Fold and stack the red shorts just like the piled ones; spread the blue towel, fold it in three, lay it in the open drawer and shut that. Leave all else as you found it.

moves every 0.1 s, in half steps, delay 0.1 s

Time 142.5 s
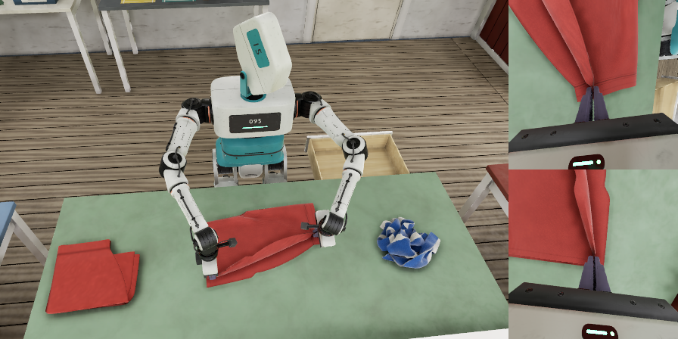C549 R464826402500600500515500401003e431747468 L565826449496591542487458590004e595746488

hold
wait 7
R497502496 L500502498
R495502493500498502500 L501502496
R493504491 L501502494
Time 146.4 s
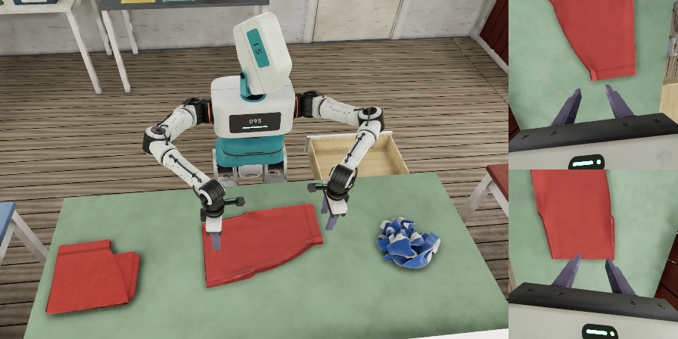C549 R470789420499600500501500400061e420724475 L569789440499600505487495599060e607723502

hold
R501500504 L500504500
R505502518500510500500 L498532502500500498500
R511506533500522498497 L495562507498500498500e510518501
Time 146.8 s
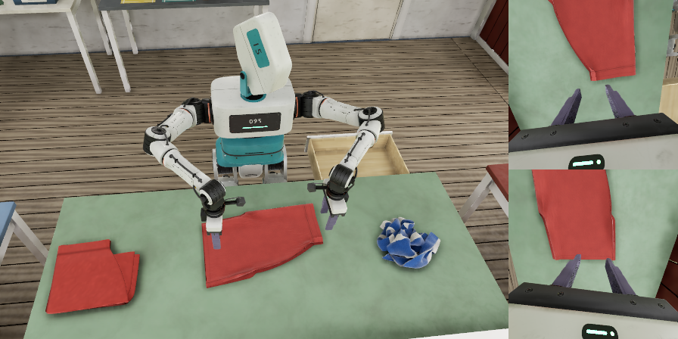C549 R470789421499600500500500400061e419724476 L569790440499600505487495599060e607724501

R514506540500526498500e482486513 L493574509496500501500e512520502
R512504543500526500500 L495572507496500501500
R512504543500526500500 L495572509496500499500
R512506541502526500500 L493572507
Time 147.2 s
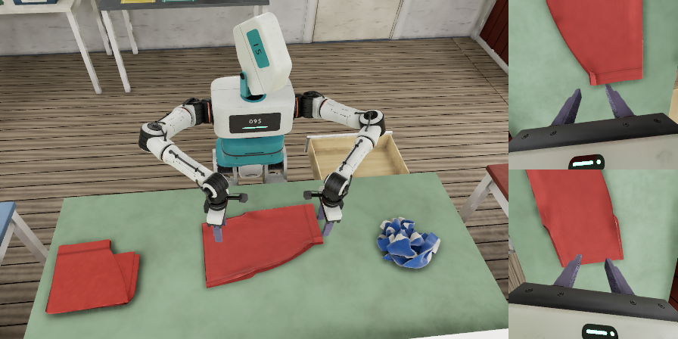C549 R473790429500600499483499401058e416721478 L568804442500600503487497599060e609727501

R514506540502526500500 L493572507496500501500
R514506540502526500500 L495570507496500501500e503522495
R511504533500522500500 L499550504
R509504523500516498497 L498530502
